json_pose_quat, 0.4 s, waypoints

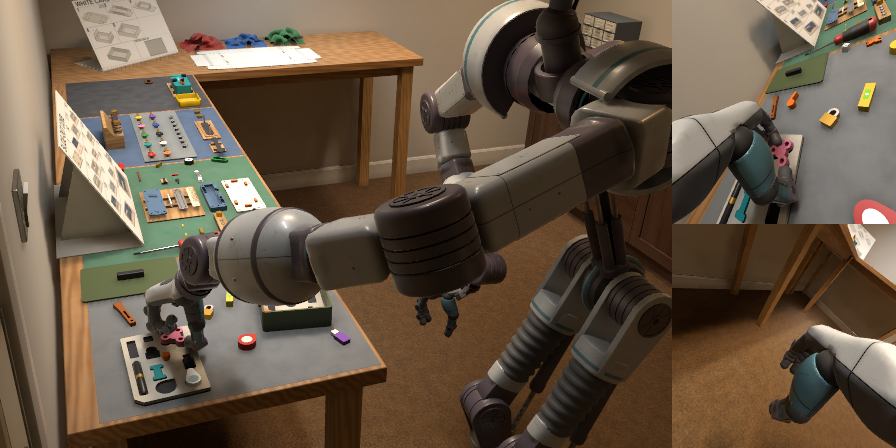R 74 -415 515, 0 -1 -100, 50 -86 1, 60, tips 21 18 153, 30 98 155, 6 98 154. L 786 -15 860, 1 1 -100, -68 73 0, 24, tips 24 -28 133, 25 -89 135, 8 -54 88. Base. Camera 806 1131 1676, -24 -86 -45, -97 26 2
{"right": {"position": [0.074, -0.415, 0.515], "rotation": [0.005, 0.966, 0.260, -0.001], "gripper": 0.060, "thumb": [0.021, 0.018, 0.153], "index": [0.030, 0.098, 0.155], "middle": [0.006, 0.098, 0.154]}, "left": {"position": [0.786, -0.015, 0.860], "rotation": [0.009, -0.366, 0.930, 0.003], "gripper": 0.024, "thumb": [0.024, -0.028, 0.133], "index": [0.025, -0.089, 0.135], "middle": [0.008, -0.054, 0.088]}, "base": [0.000, 0.000, 0.000]}

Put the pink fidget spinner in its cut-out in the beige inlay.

{"right": {"thumb": [0.022, 0.018, 0.153]}, "left": {"position": [0.783, -0.013, 0.860], "thumb": [0.024, -0.027, 0.133], "index": [0.024, -0.089, 0.135], "middle": [0.008, -0.054, 0.091]}}
